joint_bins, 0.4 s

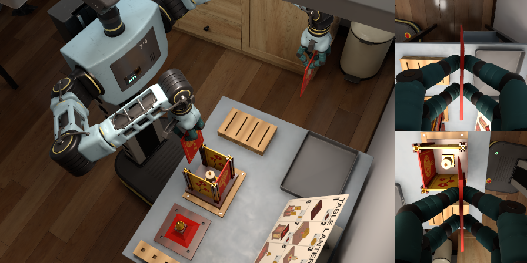R joints 112 35 -84 100 111 -105 -121, 427 -107 340, 1 1 -100, -99 -16 -1, 0, tips 18 -7 130, 19 7 131, -19 7 130, -19 -6 130. L joints 125 39 -122 61 -63 95 25, 565 332 318, 0 0 -100, 99 16 0, 0, tips 19 7 130, 19 -6 130, -19 -6 130, -19 7 130. Torso joints 670. Base. Camera 889 -453 1317, -39 32 -86, 77 63 -11

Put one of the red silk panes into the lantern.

126 130 128 131 126 129 128 0 128 128 128 128 128 128 128 128 128 128 128 128 128 128 128 128 128 128 128 0 128 128 128 128 128 128 128 128 128 128 128 128 128 128 128 128
